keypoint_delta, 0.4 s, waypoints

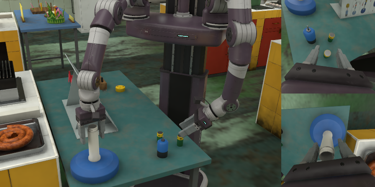R -170 625 973, 0 100 1, -86 1 -52, 64. L 184 685 1129, -75 65 13, 15 -1 99, 56. Base. Camera 766, 0 42 91, 100 -1 0

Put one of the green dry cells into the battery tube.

R498501500509498503496500499 L490525504499501497500500497 B500500500
